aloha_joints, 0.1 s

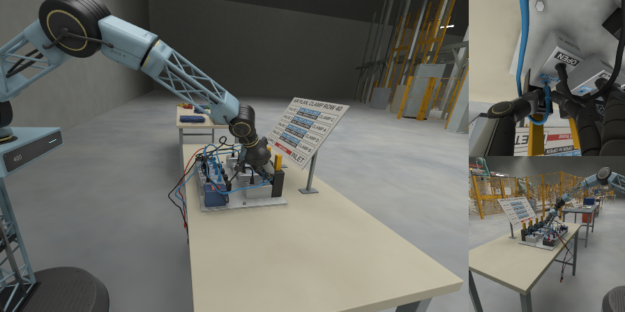R joints 29 59 29 71 5 31 -137, 998 -100 968, 47 32 -82, -45 89 9, 6, tips 0 -15 175, 30 95 176, 0 14 177, -30 94 177. Torso joints 549. Base. Camera 681 -839 1309, 24 92 -32, 97 -23 5
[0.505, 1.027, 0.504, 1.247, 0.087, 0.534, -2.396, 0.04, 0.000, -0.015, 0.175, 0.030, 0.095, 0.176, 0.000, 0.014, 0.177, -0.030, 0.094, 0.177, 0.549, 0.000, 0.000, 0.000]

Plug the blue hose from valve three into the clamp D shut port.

[0.498, 1.036, 0.503, 1.234, 0.085, 0.535, -2.394, 0.00, 0.000, 0.015, 0.158, 0.030, 0.095, 0.176, 0.000, -0.032, 0.146, -0.030, 0.095, 0.176, 0.549, 0.000, 0.000, 0.000]
